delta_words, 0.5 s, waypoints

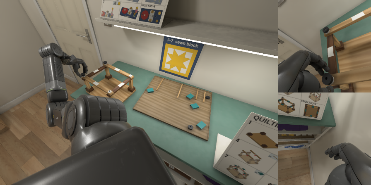R 431 414 -278, -24 97 -8, 92 26 30, 96, tips 15 -12 123, 21 106 124, 4 106 125, -13 107 122, -28 104 102. L -373 446 607, 0 100 0, -30 0 -96, 31, tips 15 -24 124, 24 -71 126, 6 -70 126, -10 -41 58, -22 -40 52. Base. Head 62 46. Camera 618, 0 72 70, 100 0 0

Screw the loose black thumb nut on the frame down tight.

R right 0 L right 1 up 1 ccw 64 open 1t500501500i499500500m501500499r500501506l501501505 B500500500
